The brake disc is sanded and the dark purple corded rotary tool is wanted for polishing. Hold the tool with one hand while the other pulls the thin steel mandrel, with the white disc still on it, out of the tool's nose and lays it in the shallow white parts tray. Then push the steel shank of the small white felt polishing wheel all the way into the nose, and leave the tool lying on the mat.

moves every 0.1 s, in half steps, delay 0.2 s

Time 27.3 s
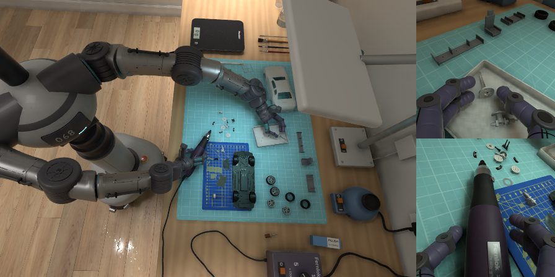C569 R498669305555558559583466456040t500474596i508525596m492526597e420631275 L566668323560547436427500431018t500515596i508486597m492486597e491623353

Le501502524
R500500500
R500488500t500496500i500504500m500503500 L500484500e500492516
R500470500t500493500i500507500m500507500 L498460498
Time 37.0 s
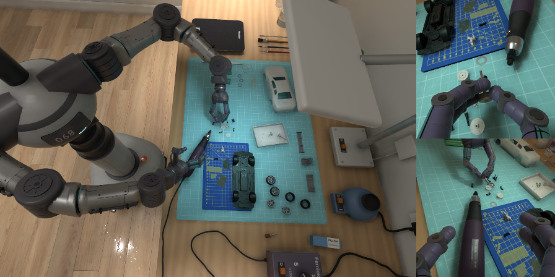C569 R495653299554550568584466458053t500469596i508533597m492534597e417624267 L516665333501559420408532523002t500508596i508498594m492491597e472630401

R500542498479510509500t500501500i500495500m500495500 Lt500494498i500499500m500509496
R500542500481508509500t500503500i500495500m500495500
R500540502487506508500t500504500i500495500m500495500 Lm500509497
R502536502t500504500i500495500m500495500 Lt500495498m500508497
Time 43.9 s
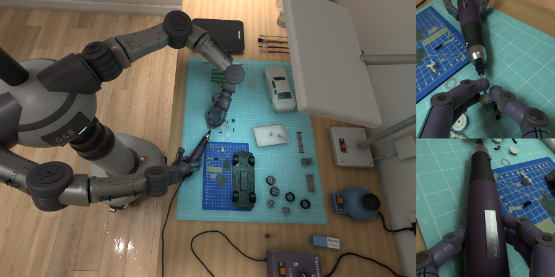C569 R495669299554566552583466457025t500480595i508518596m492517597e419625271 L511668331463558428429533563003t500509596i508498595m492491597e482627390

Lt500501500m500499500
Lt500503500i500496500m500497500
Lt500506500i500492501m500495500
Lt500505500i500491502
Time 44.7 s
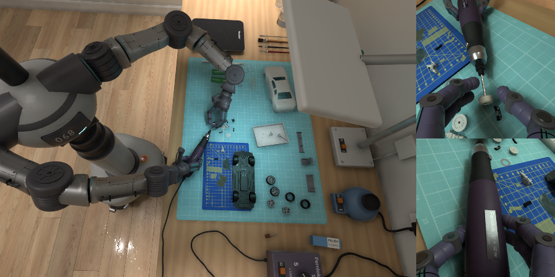C569 R495669299554566552583466457025t500481595i508518596m492517597e419625271 L511668331463558428429533563018t500515596i508488596m492485597e482627390

Li500499500
L500500502
L503500506
L505500509
L506500511
L508500511
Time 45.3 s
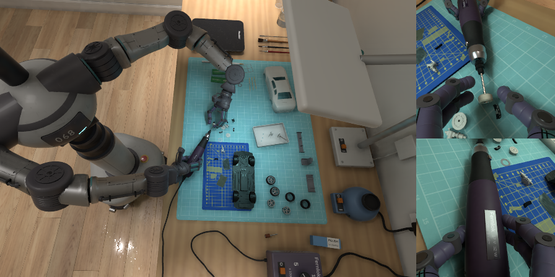C569 R495669299554566552583466457025t500481595i508518596m492517597e419625271 L511668331463558428429533563019t500516596i508486597m492485596e482627390

L513498504
L518498496
L521498491
L519498489
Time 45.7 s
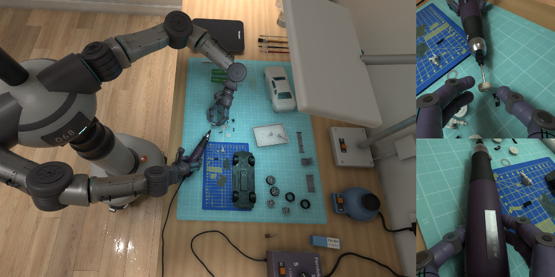C569 R495669299554566552583466457025t500481595i508518596m492517597e419625271 L513668333463558428429533563019t500516596i508486597m492485596e482627389

L511498492
hold
hold
hold
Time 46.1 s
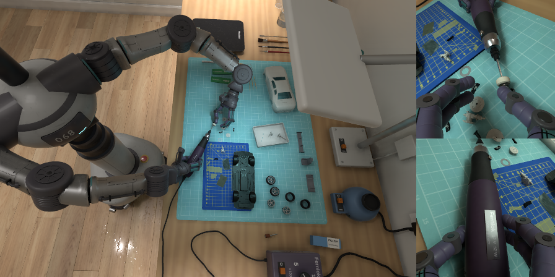C569 R495669299554566552583466457025t500481595i508518596m492517597e419625271 L517667331463558428430533563019t500516596i508485597m492485596e485626385

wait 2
L498502498
L497502492
L495500491
L494498489
L494498487t500499500
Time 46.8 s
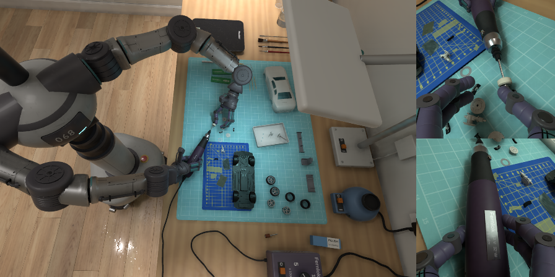C569 R495669299554566552583466457025t500481595i508518596m492517597e419625271 L516668330463558428429533563020t500517596i508485597m492485596e485626385

L494498485t500498500
L494500485
L494500485t500497500
L492500483
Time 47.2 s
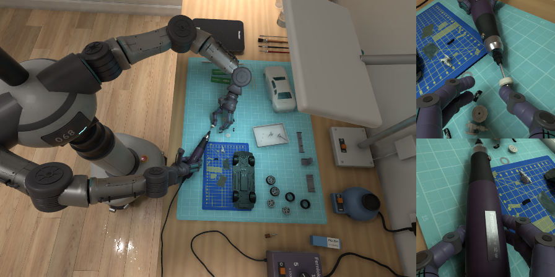C569 R495669298554566552583466457025t500481595i508518596m492517597e419625271 L516668328463558428430533563021t500517596i508485597m492485596e485626384

Rt500528485i500473487m500474488 L491498481
L491498481498500500500t500495499
L491498479
L494500483t500494499
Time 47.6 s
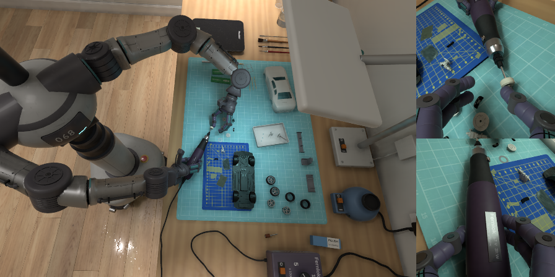C569 R495669298554566552583466457025t500481595i508517596m492517597e418625271 L515668327463559428430533563022t500518596i508485597m492485596e485626384

hold
Lt500493500
L494498489
hold
L500498498t500493499
L508496517t500493499
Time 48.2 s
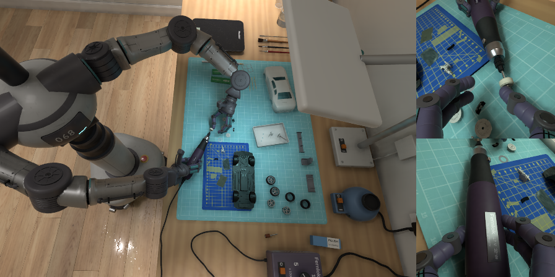C569 R495669298554566552583466456025t500480595i508517596m492517597e418625271 L514668326462559428430533564020t500517596i508485597m492485596e485626384

L511496523t500494499
L508498515t500498500
Lt500503500
Lt500505500
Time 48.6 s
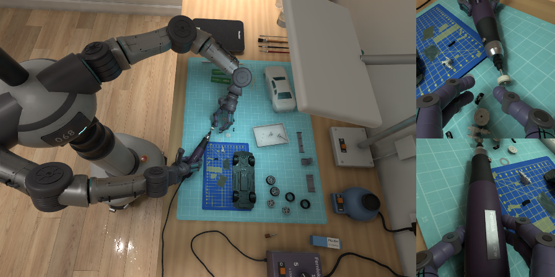C569 R495669299554566552583466457025t500480595i508517596m492517597e419625271 L516667329462558428430533563014t500511595i508485597m492485596e485626384

Lt500504500
R500500500
hold
hold
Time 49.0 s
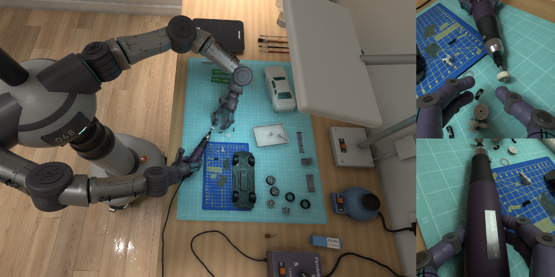C569 R495669299554566552583466457025t500480595i508517596m492517597e419625271 L516667329463558428430533563018t500515596i508485597m492485596e485626384

hold
R500500500
hold
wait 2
Rt500522492i500481493m500481493 L501492504502498502500t500503500i500497500m500497500
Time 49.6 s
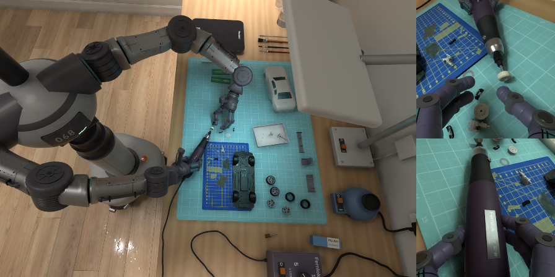C569 R495669299554566552583466457025t500480595i508517596m492517597e419625271 L516667329463558428430533563018t500515596i508485597m492485596e485626384

Rt500507499i500494499m500494499 L503486508506496501500t500507500i500494500m500494500
Rt500499500i500500501m500501500 L505480509508494501500t500510500i500490500m500491500
Ri500501500 L505476509508494503500t500511500i500489500m500489500
Rm500501500 L506472511510494503500t500512500i500488500m500488500
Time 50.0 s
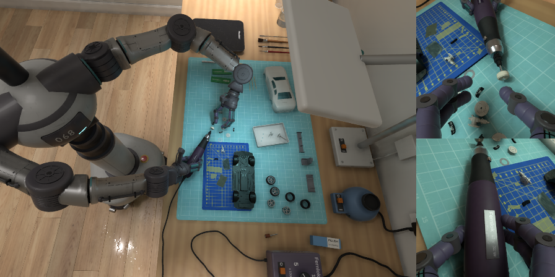C569 R495669299554566552583466457028t500479596i508518597m492517597e419625271 L517665331464560429428530562029t500521596i508481597m492480597e484625385

Rt500500499i500501500m500501500 L506470511512492502500t500512500i500488500m500488500
Rt500498500i500503500m500503500 L506466511513490504500i500491500m500491500
R500496500t500493500i500509500m500509500 L504462512515490504500
R496478499t500488501i500512500m500512500 L503462510515490504500
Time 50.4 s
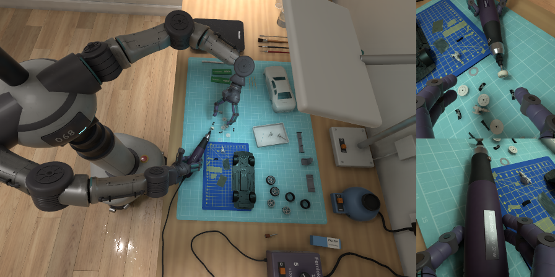C569 R495669299554566552583466457031t500477595i508520597m492519597e419625271 L518658333466565432424523560055t500534596i508467597m492467597e483624387

R492454497t500487501i500513500m500514500 L503462508514492502500
R489432491 L503464506512492502500i500499500
R486418484t500496500 L503468506510492503500
R481414480 L503472504510494503500
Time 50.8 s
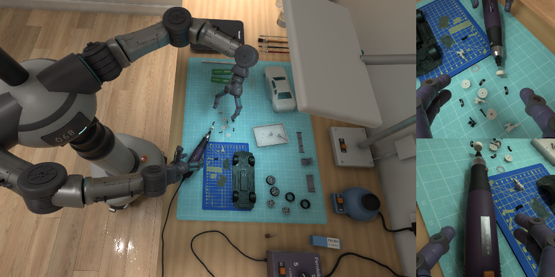C569 R494660298554566552583466457057t500464596i508533597m492533597e417618269 L519651335469571437419516557059t500536596i508465597m492465597e483621387

R481418480t500501500 L503476504508494503500
R485432482i500501500 L501482504506494503500
R488450487 L501486504506496501500
R493472493 L500490500
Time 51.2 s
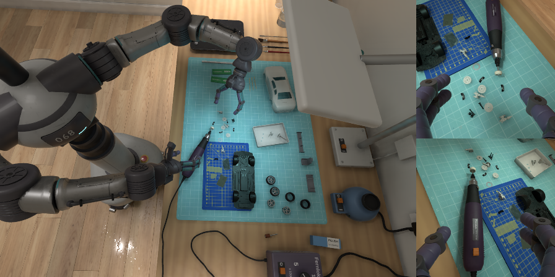C569 R491645294554566552583466457059t500464596i508534597m492535597e413609266 L520646336471574440417511554059t500536596i508465597m492465597e483620387

hold
hold
hold
hold
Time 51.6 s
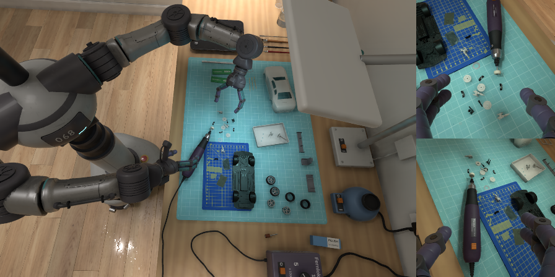C569 R489640293554566552583466457059t500464596i508535597m492535597e411605265 L520644336471576441416509553059t500536596i508465597m492465597e483619386

hold
hold
hold
hold
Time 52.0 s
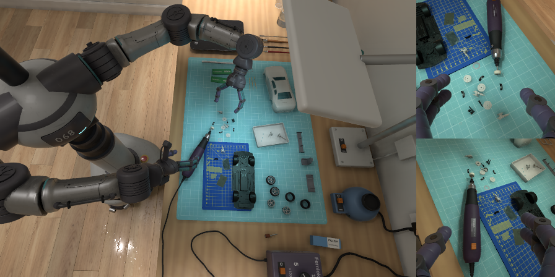C569 R490640293554566552583466457059t500464596i508535597m492535597e411605265 L520644336471576441416509553059t500536596i508465597m492465597e483619386

hold
hold
hold
hold
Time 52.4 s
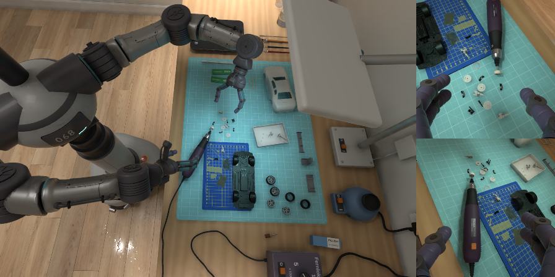C569 R490640293554566552583466457059t500464596i508535597m492535597e411605265 L520644336471576441416509553059t500536596i508465597m492465597e483619386

done
